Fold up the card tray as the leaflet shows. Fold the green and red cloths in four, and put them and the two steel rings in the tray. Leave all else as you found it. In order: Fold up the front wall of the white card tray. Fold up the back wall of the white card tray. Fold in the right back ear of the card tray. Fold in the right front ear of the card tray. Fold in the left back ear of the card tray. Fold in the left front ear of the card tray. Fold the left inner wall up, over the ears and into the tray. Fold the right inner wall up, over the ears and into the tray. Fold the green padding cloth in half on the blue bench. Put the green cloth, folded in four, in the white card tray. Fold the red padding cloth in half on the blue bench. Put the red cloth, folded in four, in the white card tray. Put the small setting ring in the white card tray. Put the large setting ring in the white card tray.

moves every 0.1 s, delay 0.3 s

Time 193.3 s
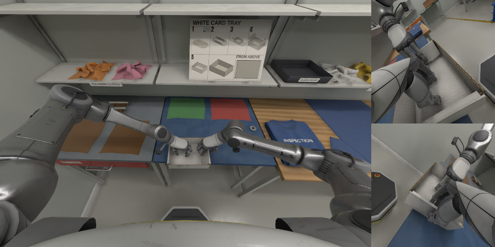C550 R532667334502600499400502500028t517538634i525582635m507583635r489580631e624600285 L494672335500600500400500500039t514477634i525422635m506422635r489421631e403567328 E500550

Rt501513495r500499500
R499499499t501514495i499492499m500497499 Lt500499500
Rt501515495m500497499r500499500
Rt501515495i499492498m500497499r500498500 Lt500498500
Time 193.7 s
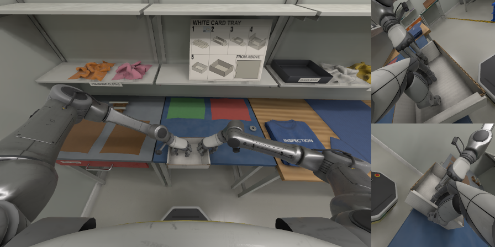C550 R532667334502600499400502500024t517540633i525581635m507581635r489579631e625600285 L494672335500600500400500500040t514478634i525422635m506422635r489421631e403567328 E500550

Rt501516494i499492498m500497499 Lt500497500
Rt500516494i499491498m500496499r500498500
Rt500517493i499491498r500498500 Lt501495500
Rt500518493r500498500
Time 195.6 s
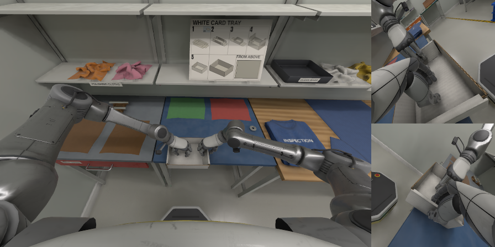C550 R532667334502600499400502500016t518544633i525576635m507577635r489575631e625600285 L493672335500600500400500500034t515473634i525423635m506423635r489421631e403567328 E500550

Rt500526488 Lt499504501i500498501
Rt500525488 Lt499505501i500498501
Rt500525487m500495498
Rt499525488 Lt499505501i500497500
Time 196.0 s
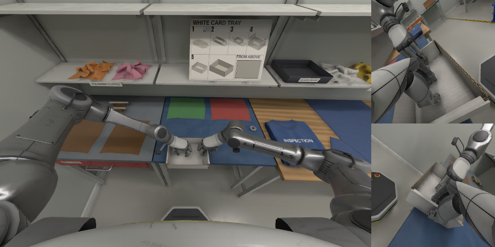C550 R532667334502600499400502500016t518544633i525576635m506577635r489575631e625600285 L494672335501600500400501500033t515472633i525424635m506423635r489421631e403568327 E500550

Rt499525488
Rt499525488
Rt499525488 Lt499504501
Rt499525488 Li500501500
Rt499525488
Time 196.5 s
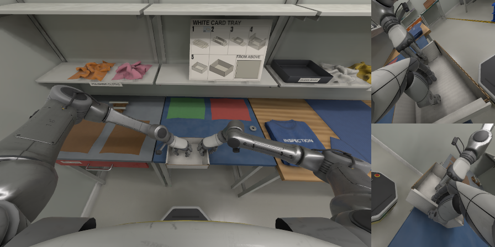C550 R532667334502600499400502500015t518545633i525576635m506577634r489575631e625600285 L494672335501600500400501500037t514475634i525421635m506422635r489421631e403567328 E500550

Rt498525488 Lt499505500
Rt498524488r500495499 Li500501500
Rt498524488
Rt498524489 L499502499
Rt498524489 L499504499
Rt498524489 L498506499
Rt498525488i498485496 L498508499
R500498500t498525488 L498509499
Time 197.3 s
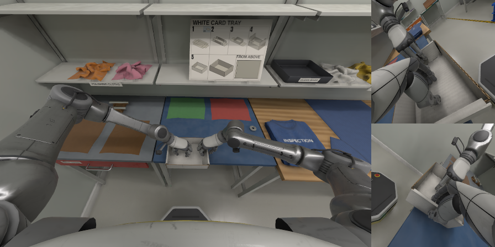C550 R532667334502600499400502500015t518545633i525576635m506577634r489575631e625600285 L494672335500600500400500500038t514477634i525422635m506422635r489421631e403567328 E500550

R500497500t498525488 L498510499
R500496500t497525488 Lt500502501
R500495500t497524489m500494499
R499495500t497524489 Lt500501502
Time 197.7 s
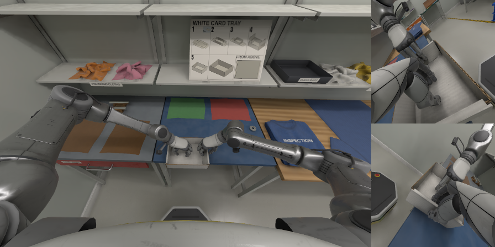C550 R532667334502600500400502500015t518545633i525576635m506577634r489575631e624601286 L494672335500600500400500500039t514478634i525423635m506423635r489421631e404568328 E500550

R499495500t497524488
Rt497525488r500494498
Rt497525488m500494498 Lt500501501i500499501
Rt496525488
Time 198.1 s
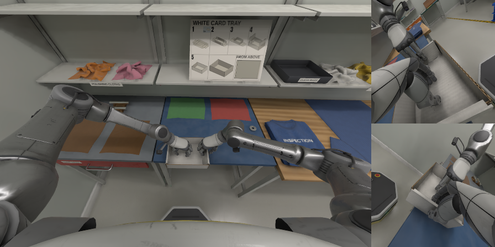C550 R532667334502600499400502500015t518545633i525576635m506577635r489575631e624600286 L494672335500600500400500500038t514478634i525423635m506423635r489421631e404567328 E500550

Rt496525488 Lt500501500
Rt496525488
Rt496525488r500495499
Rt505523490i500495501m500496501r500496501 Li500498500
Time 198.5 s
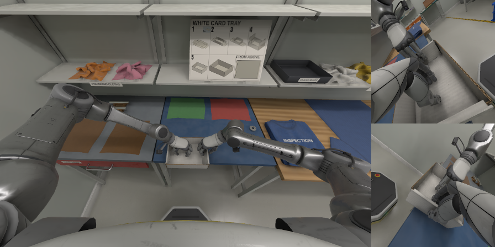C550 R532666334502600499400502500015t518545633i525576635m507577635r489575631e624600286 L494672335499600500400499500038t514477635i525423635m506422635r489421631e404567329 E500550

Ri502494501m501493502r499492500 Lt500499500
Ri502493500
Ri501492499m500492499
Ri500492499
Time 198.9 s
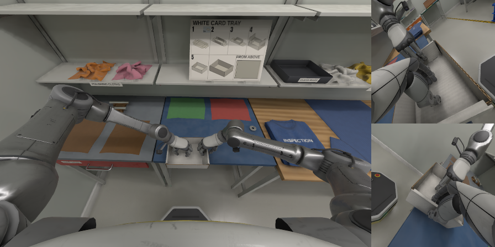C550 R532666334502600499400502500015t518545633i525576635m507577635r489575631e624600286 L494672335500600499400500500038t514477634i525423636m506422635r489421631e404567328 E500550

hold
Ri500493500
Lt500499500
Lm500501500
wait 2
R499498500500501498500t503514494i500496499m500496499r500496499 Lt500498501
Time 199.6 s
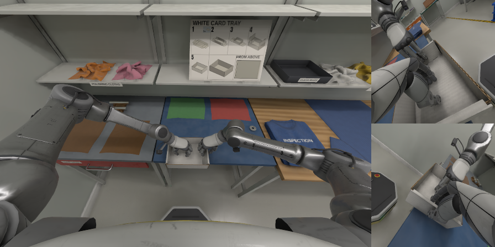C550 R532666334501600500400501500015t518545634i528576637m507576638r488574633e625600286 L494672336500600500400500500039t514477634i525423635m506422635r489421631e404567329 E500550

R497499500t500503499i500499500m500499500r500499500 Li500498501m501501501
R496500500500500497500t500499500i500501500m500501500r500501500
R495501500500500497500
R495502500500500496500t500501499i500502500m500502500r500502500 Lt500498500
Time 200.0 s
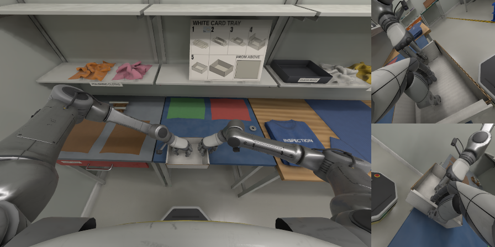C550 R532666335502600499400502501015t518544634i528576638m507576638r488574633e624600286 L494672336500600500400500500039t514477634i525423635m506422635r489421631e404567329 E500550

R495503500500500496500i500502500m500502500r500502500
R495504500500500496500t500500499i500505500m500505500r500504500
R495505500500501495500t499493499i498503498m500505498r500505499
R495505500500501495500t499491499i497499498m499503498r501503499 Lt500497500m500499500
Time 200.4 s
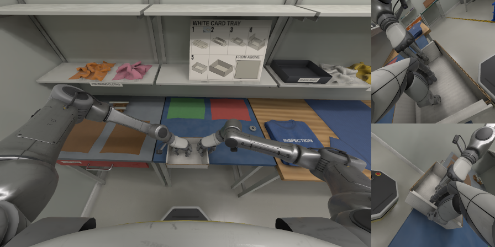C550 R530666335506600500400506501022t517540635i528578638m507577638r488575633e623601288 L494672336500600500400500500038t514477635i525423636m507423636r489421631e404567329 E500550

R495504499500500496500t499491498i497495497m499500497
R497503500500500497500t499496500i498497499m499497499r501497499 Li500498500m499499500
R498502500500500498500t500497501i500499500m500495500r500494500
Rt499497501i500501501
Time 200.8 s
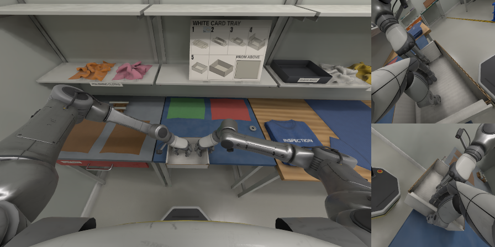C550 R529668335513599499401513502034t515531634i526581636m507582636r488580632e620603291 L494672336500600500400500500038t514477634i525423636m507423635r489421631e404567329 E500550

Rm500495500 Lt500498500
Rt500504499i500498499m500499499
Rt501509498i500496499m500498499r500498499
Rt501508498i500496499
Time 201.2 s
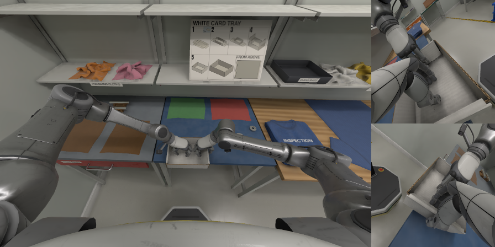C550 R528668335516599499401516501037t514526634i525579635m506579636r489575632e618603292 L494672336500600500400500500038t514476634i525422635m506422635r489421631e404567329 E500550

Rt500506499
Rt500506499i500497500m500498500
R499500500t500507499i500496500 Li500500501
R499501500t500509498i499495499m500497499
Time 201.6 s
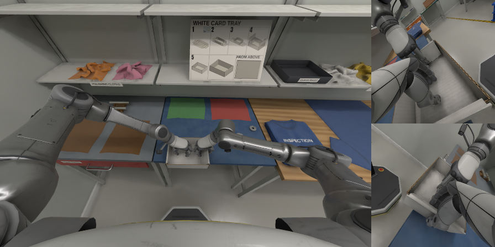C550 R528668335516599500401516501032t515529633i525577635m506577635r488574631e618603292 L494672336500600500400500500038t514476634i525422635m506422635r489421631e404567329 E500550

R500501500t500511498i499494499m500497499
Rt500512497r500499500 Li500499500m501500500
R501501499t500513497i500495499m500498500
R501502499t500513497i500494499m500497500
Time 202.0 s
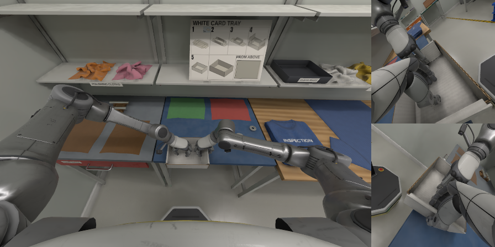C550 R528669335516599500401516501030t515529634i525575635m506576635r488573631e618603292 L494672336500600500400500500038t514477634i525423636m506422635r489421631e404567329 E500550

Rt500514497i500493499r500499500
R500501499t500514496i499493498m500496499
R500501499t500515496i499492498m500496499r500499500 Lt501497499m499500500
R501502499t500516495i499491498r500498500
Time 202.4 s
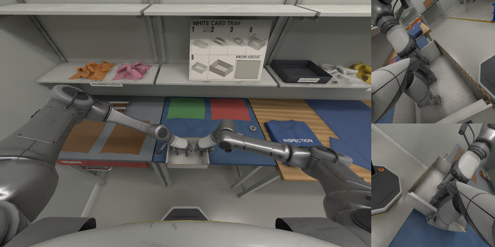C550 R529669335516599500401516501024t516533633i525573635m506574634r488572631e618603291 L494672336500600500400500500038t514477634i525422635m507422635r489421631e404567329 E500550

Rt500517495m500496499 Lt501496500
R502502499t500518494i499490497m500495498r500498500
Rt500519494i499489497m500494499r500498499 L498510498
Rt500520493i499488496m500493498r500497499
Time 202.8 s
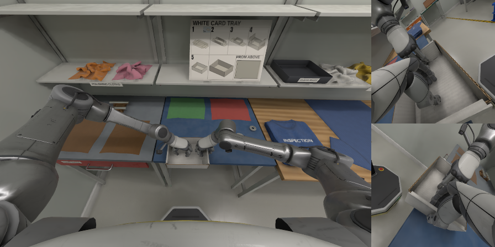C550 R529669335515599500401515501021t516535633i524571635m506572634r488571631e619603291 L494672336500600500400500500038t514477634i525422635m506423635r489421631e404568329 E500550

R502502499t500521493i499487496 Li499500501
Rt500522492
Rt500523492i499486496m499492498 Lm501500500
Rt500523491i499485495m499492497 Li499500500
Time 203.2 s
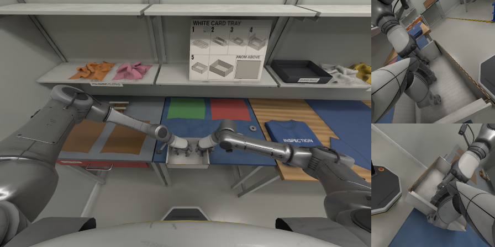C550 R529669335515599500401515501020t516535633i524571635m507572635r488570631e619603291 L494672336500600500400500500038t514476634i525422635m506423635r489421631e404568329 E500550

Rt500524490m500492497
Rt500525490i498485495m500492497r500497500
Rt500526490i498485495
Rt499525490
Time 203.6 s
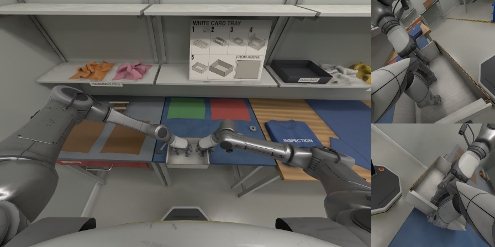C550 R530669335515599500401515501017t516537633i525570635m506571635r489569631e619603291 L494672336501600500400501500038t514476634i525422636m506423635r489421631e404568328 E500550

Rt499525490m500493498r500497499
Rt499524490i498486496r500497499
Rt499524490r500497499
Rt499525490m499494498 Li500500501
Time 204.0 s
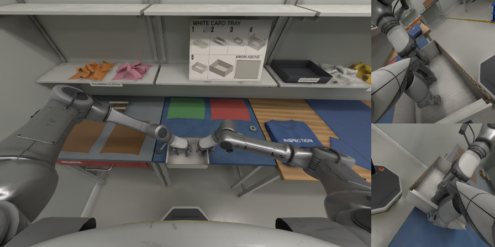C550 R530669335515599500401515501012t517539632i525567634m506568634r489567631e619603291 L494672336500600500400500500038t514477634i525422635m507423635r489421631e404567329 E500550

Rt498525490i498487495
Rt498525489 Lt501495500
Rt498525489m500495498r500499500
Rt498525489
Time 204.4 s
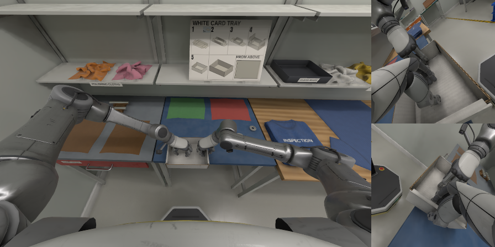C550 R530669335516599500401516501009t517540632i525565634m507565634r489565630e619603291 L494672336500600500400500500038t514477634i525422635m507423635r489421631e404567329 E500550

R497501499t497525490i499488496
R497500499t497525489r500499500 Li500499500
R497499499t497525489 Lt501494500
R497499499t497525489r500499500
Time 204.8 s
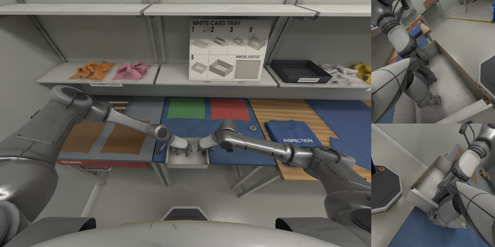C550 R530669335516599500401516501005t517542632i524562633m506563633r489564630e619603291 L494672336500600500400500500038t514477634i525423636m507423635r489421631e403568328 E500550

R497498498t496525489
R497497498t496525489r500499500
R497497499t496526489i498488495m500495499
R497497499t496526489r500498500
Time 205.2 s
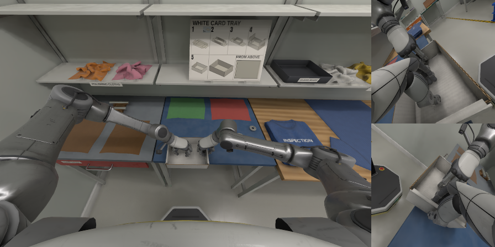C550 R530669335516599500401516502005t517542632i524562634m506563633r489563630e619602291 L494672336500600500400500500038t514476634i525422636m507423635r489421631e404567329 E500550

Rt496526488
Rt495526488
Rt495526488r500497499 Lt501495499
Rt495526488
Rt494526488
Rt494526488
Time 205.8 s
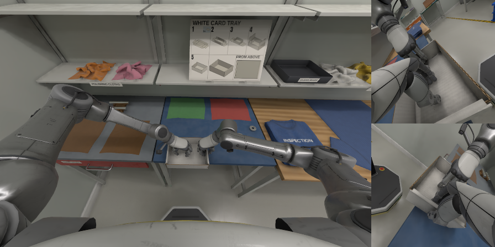C550 R530669334516599500401516501004t517542633i524562634m506563634r489563631e620602290 L494672335500600500400500500038t514476634i525422636m507423635r489421631e404567329 E500550

Rt494526488
R498498499t494526488r500497499
R498499499t493526488
R498501499t493526488
R498502499t493526488 Lt501494500i500501500
R498503499t492526488
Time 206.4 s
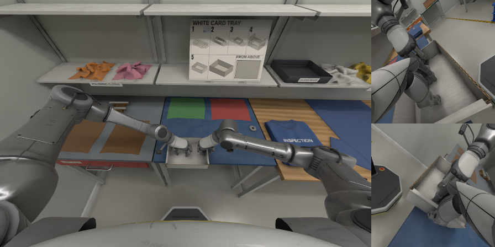C550 R530669334516599500401516501004t517542633i524562634m506563634r488562630e620602290 L494672335500600500400500500038t514476634i525422635m507423635r489421631e404568328 E500550

R498504499t492526488
R498505499t492526488i499489496r500497499
Rt492526488
Rt491526488
Rt491526488i499490496
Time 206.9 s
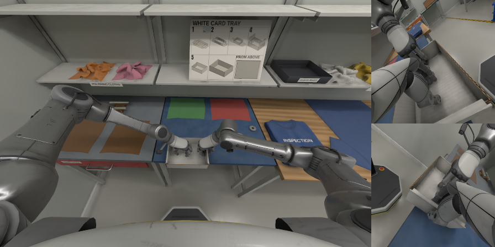C550 R530669335515599500401515501004t517542633i524562634m506562634r488562630e619602291 L494672336500600500400500500038t514476634i525422635m507423635r489421631e404567329 E500550

Rt491526487 Li499501500
Rt491526488
Rt491526488
Rt491526489m500497499
R499503499t491527489 L498508499
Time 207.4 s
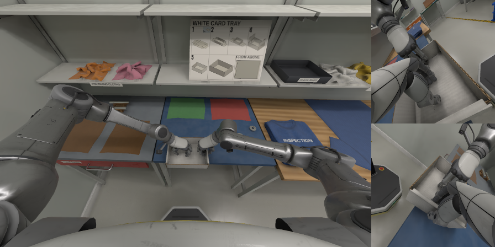C550 R530669335515599500401515501004t517541633i524561634m506562633r488561630e619603291 L494672336500600500400500500038t514476634i525422635m507423635r489421631e404567329 E500550

R499500499t491527489r500497499 L498503498
R499498499t491527488 L499494498
Rt491526488 L500481498i500502500
R500499498t491525488m500495498r501496498 L500469499t500501500i501500500
Rt491526489i498488496m500494498 L500463498t499504500
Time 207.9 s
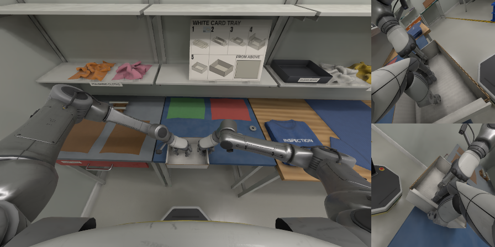C550 R530669334515599500401515501004t517542633i525562634m507562634r488562630e620602290 L493672335500600500400500500035t515474634i524422635m507423635r489421631e404567328 E500550

Rt491525489 L499463498t499505500
Rt491525488i499487495 L500466498
R500500501t491525488 L496473503500498500500
R500500505t491525488 L488482513500491500500
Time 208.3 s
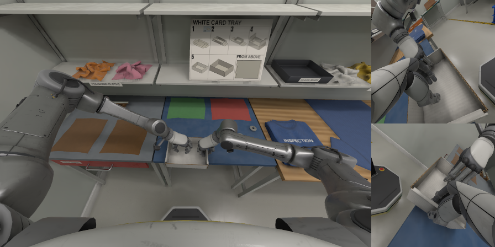C550 R530668334515599500401515501004t517543633i525563634m507563634r489562630e620602289 L494661335501600500400501500034t515473634i525423635m507423635r489421631e403556329 E500550

R499500510t491525488 L480489521499486500500
R499499514t491525488i497488495 L477492524499484500500
R499499516t491525488 L476493525500484500500
R500500517500499499500t491525488 L477492525501484500500
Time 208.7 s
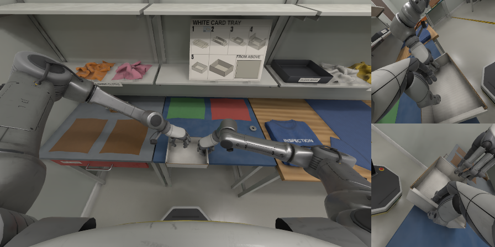C550 R530668335515599499401515501004t517542633i526563634m507563634r489562630e619602290 L490649339501600500400501492037t514476634i525423635m507423635r489421631e401544329 E500550

R500500516t491525488 L477492525500484501500
R500499513t491525488 L477492525500484501500
R500499510t491525488 L481493521501486500500
Rt491525488 L490496511501492500500
